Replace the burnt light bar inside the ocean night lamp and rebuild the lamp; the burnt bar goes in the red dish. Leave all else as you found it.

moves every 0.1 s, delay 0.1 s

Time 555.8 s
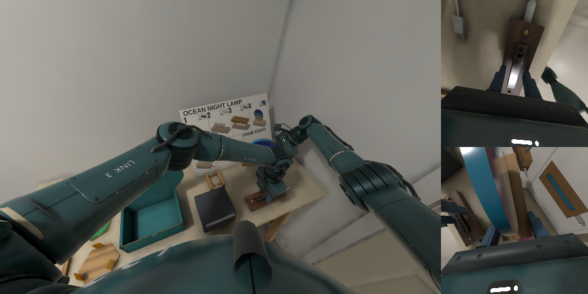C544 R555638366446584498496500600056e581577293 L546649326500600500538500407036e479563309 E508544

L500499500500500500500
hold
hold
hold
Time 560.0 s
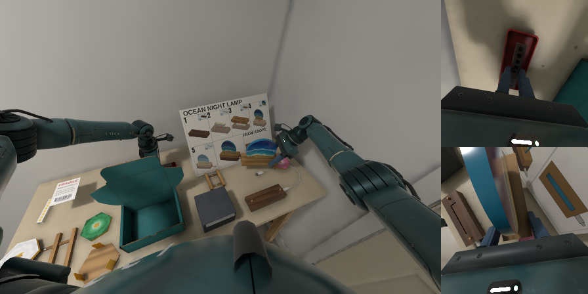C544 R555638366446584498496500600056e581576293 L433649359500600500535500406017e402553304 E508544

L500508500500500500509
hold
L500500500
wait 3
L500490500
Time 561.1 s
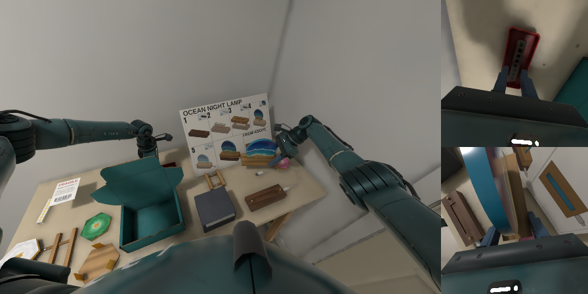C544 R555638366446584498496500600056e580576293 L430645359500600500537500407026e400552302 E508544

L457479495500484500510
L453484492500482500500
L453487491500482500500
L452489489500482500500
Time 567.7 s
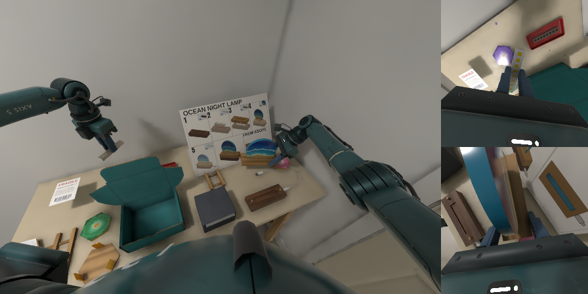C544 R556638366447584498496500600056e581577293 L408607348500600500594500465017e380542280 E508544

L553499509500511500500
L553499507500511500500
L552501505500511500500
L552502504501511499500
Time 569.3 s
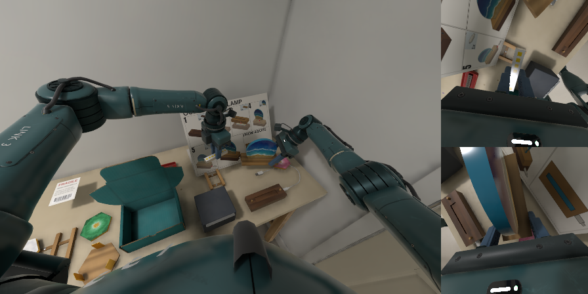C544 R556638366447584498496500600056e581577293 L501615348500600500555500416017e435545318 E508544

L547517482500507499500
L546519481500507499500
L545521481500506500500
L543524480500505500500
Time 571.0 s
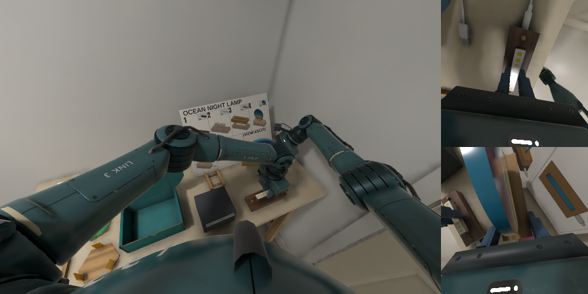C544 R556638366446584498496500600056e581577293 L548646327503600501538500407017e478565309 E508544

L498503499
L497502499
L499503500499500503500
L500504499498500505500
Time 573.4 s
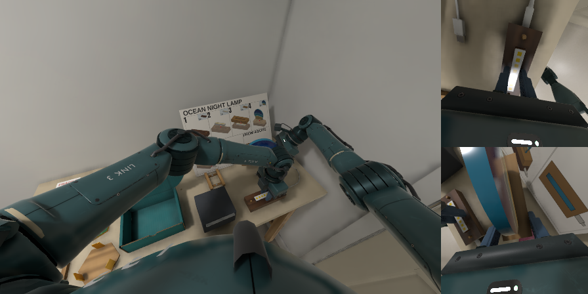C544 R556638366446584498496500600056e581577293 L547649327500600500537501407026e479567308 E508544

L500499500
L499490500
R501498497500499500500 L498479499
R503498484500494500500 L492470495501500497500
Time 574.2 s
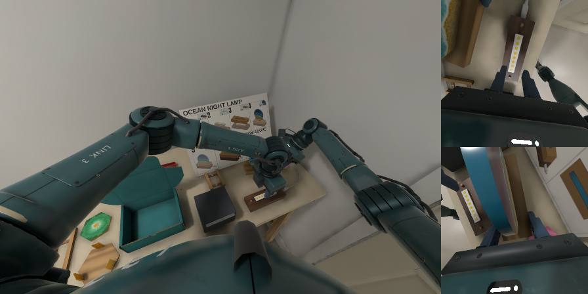C545 R558638354448585491481499598056e591586284 L540633322509600505537501407033e464556316 E508544

R499503451499486501500 L471471490505500486500
R495503462499491501500 L482477496504500489500
R492502476499496501500 L493485503503500492500
R495500490 L498494504
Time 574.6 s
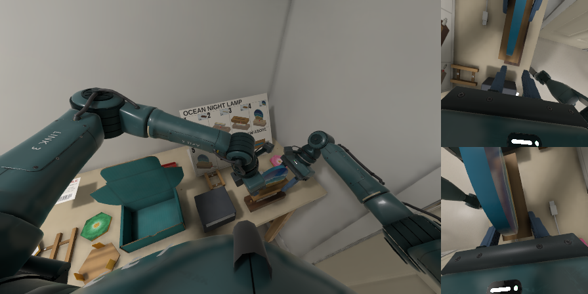C544 R558639333451585480462499593056e602593270 L528621318528595512538500407033e441549319 E508544

R498499498
L500500500
hold
R500500500 L501501500500500500495
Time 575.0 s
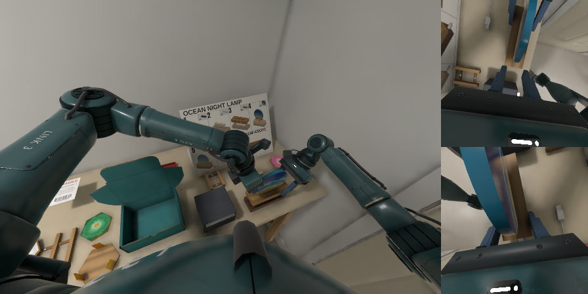C544 R557639330451585479461500592056e602594269 L528619319531594513538500407033e438549318 E508544

R499505500 L504510502
R499509500 L507519504
R500509500 L510526505
R500507500 L512529505
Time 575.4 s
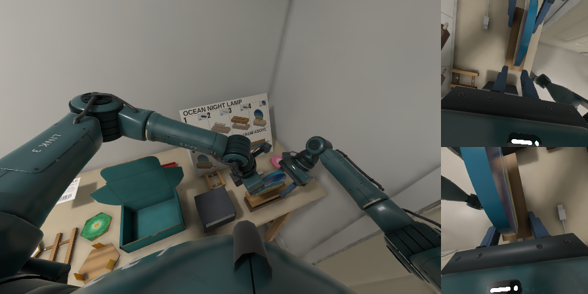C544 R557642330451585479461500592056e602594268 L530625320531594513538500407028e441551318 E508544

R500505500 L510526504
R500504500 L508521502
R500504500 L506518502
R500504500 L505515502
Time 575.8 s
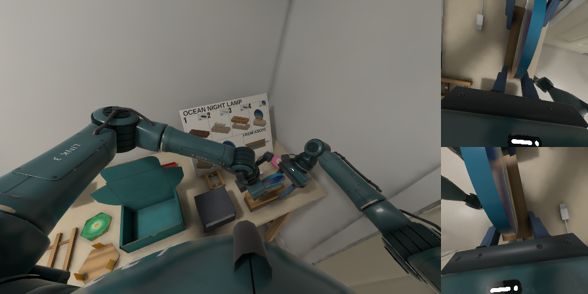C544 R557645330451585479461500592056e601595268 L534636322531594513537500407028e446559318 E508544

R500503499 L503509502
hold
hold
L500506499
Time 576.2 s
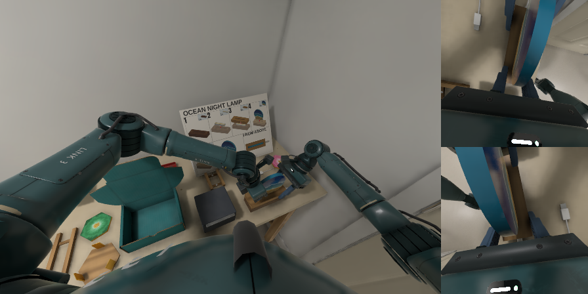C544 R557646330451584480461500592056e601595268 L535639322531594513537500407028e448561317 E508544

R500501500 L500511500e501504499
R500502500 L500511500e502504499
R500503500 L501509501e503504499
R500505500 L501510500e503504499
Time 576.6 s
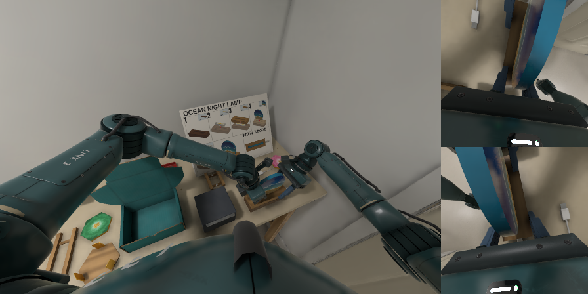C544 R557646330451585479461500592056e601595269 L536642323531594513538500407028e449563317 E508544

R500506500 L501512501
L501512501
hold
hold
R500503500 L500503500
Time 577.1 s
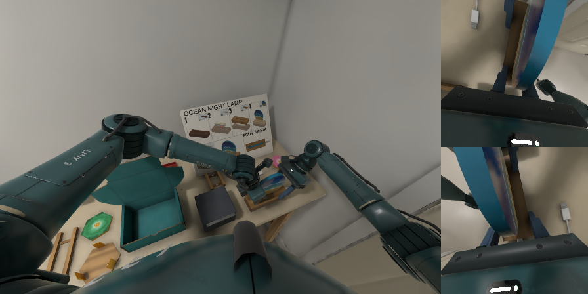C544 R557646331451585480461500592056e601595269 L536643323532594513537500407028e450563318 E508544

R500500500 L499493500
R500498500 L494479498
R500497500 L489466496
R500496500 L487461494
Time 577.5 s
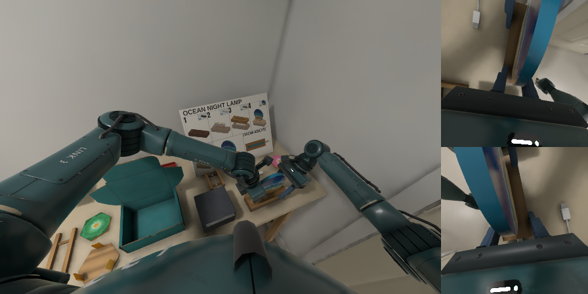C545 R557646330451584479461500592056e600595268 L534638322531594513538500407028e447560317 E508544

R500495500 L486461494
L488468495
L492477496e491484500
Re501499500 L496488498e496489500
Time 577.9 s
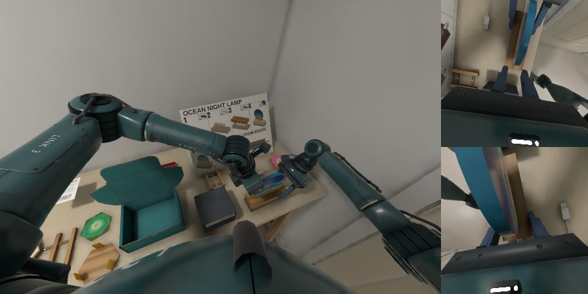C544 R557645330451585479461500592056e601595268 L529622319531594513538500407028e439551318 E508544

hold
R500498500
L500499501500501500500
hold
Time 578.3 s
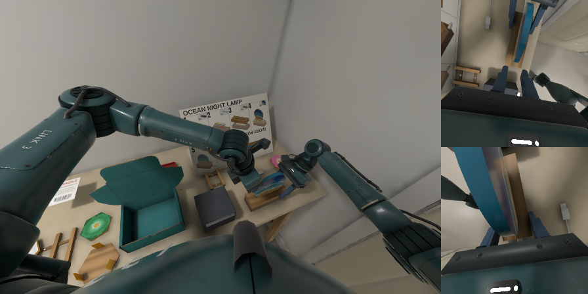C545 R557645330451585480461500592056e601595268 L528619319531594513538500407028e438548318 E508544

hold
R500502500
R500505500500500501518
hold
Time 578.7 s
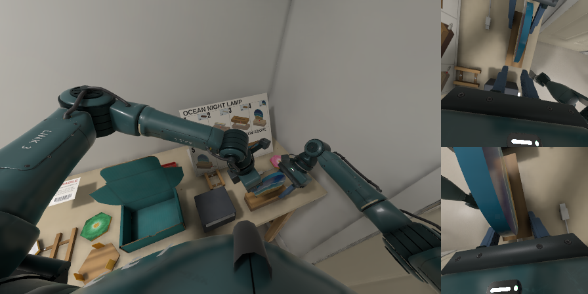C544 R557645330451585480461500592056e601595268 L528619319531594512537500407028e438548318 E508544

hold
hold
R501499500
R506490502
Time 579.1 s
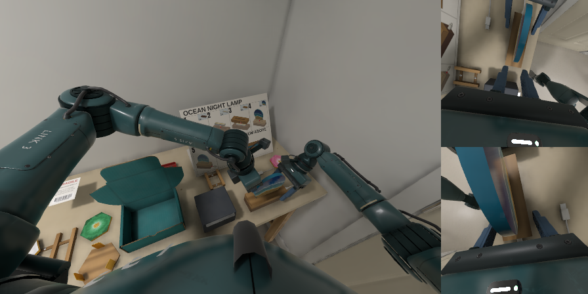C544 R557646330450584480461499592074e601595268 L528619319531594512537500407028e438548318 E508544

R511479504
R513468505
R513461505
R509455504
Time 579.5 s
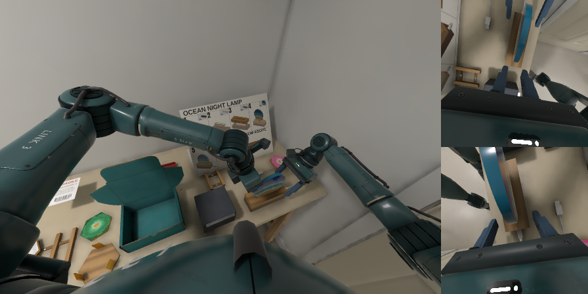C544 R561637332450584480461500592074e603592269 L528619319531594512537500407028e438548318 E508544

R504454502e511481507
R502461501e513478506
R501472501e511481505
R500485500e506490503
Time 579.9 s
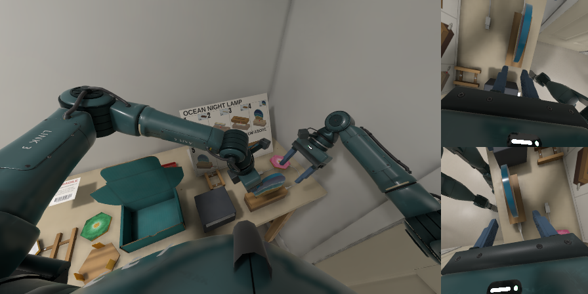C544 R563618333451585480461500592074e608584272 L528619319531594512537500407028e438548318 E508544

hold
hold
hold
hold
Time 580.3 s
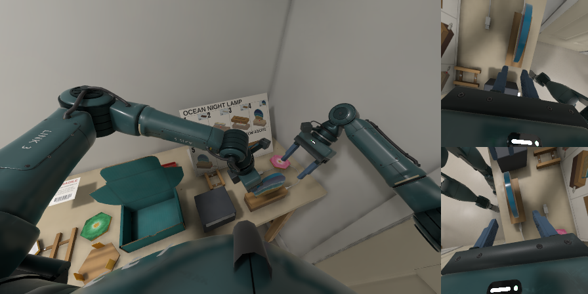C544 R563614333451585479461500592074e610581273 L528619319531594512537500407028e438548318 E508544

hold
hold
hold
hold
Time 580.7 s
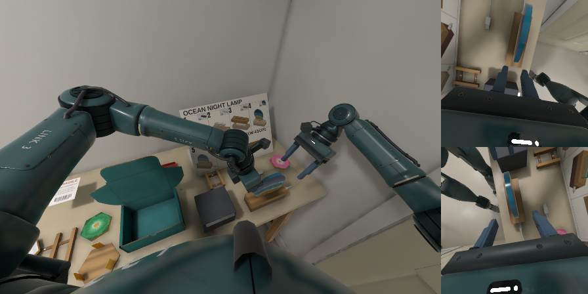C544 R563614333451585479461500592074e610581273 L528619319531594512537500407028e438548318 E508544

hold
hold
hold
hold
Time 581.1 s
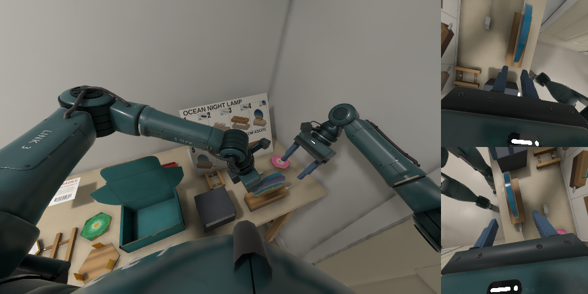C544 R563614333451585479461500592074e610581273 L528619319531594512537500407028e438548318 E508544

done
